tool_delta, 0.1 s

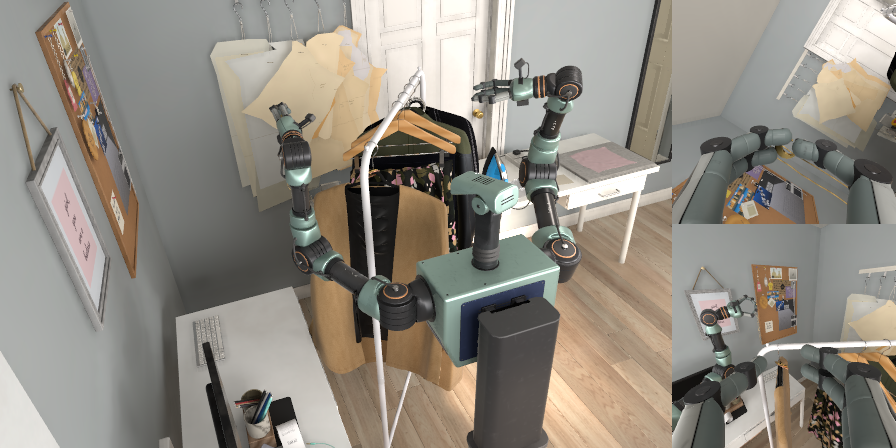R 352 537 1472, -93 15 32, 33 -1 95, 36, tips 0 -27 145, 12 26 147, -12 26 147. L -207 545 1506, -18 -16 97, 43 88 23, 7, tips 0 17 129, 12 -1 130, -12 -14 132. Camera 1545, -5 53 84, 99 10 0

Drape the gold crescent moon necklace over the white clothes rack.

R500500500500500500501t500501499i500501501m500500500 L546474505503509510493t500497499i500500500m500505498
